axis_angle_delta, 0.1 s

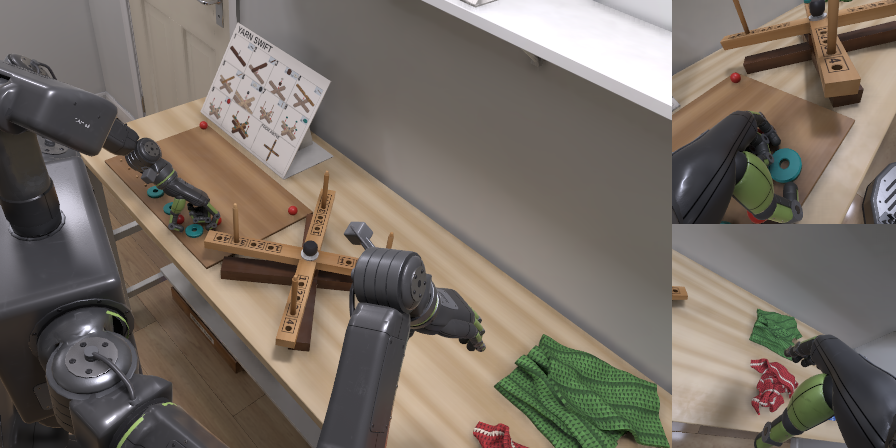R 459 -314 366, 0 0 -100, 100 0 0, 96, tips 15 -12 123, 21 106 124, 4 106 125, -13 107 122, -28 104 102. L 316 384 12, -11 -38 -92, -96 28 0, 32, tips 15 -14 108, 16 -79 110, 6 -44 74, -9 -40 66, -21 -39 60. Base. Camera 74 -659 1023, 39 63 -67, 89 -45 9

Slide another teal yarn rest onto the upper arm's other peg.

left position: -0.1 0.0 -0.5; rotation: 0.82 -0.50 0.28 0.1; gripper: 3.2; thumb: 0.0 0.0 0.0; middle: 0.0 0.0 -0.1; ring: 0.0 0.0 -0.1; little: 0.0 0.0 0.0
base: 0.0 0.0 0.0
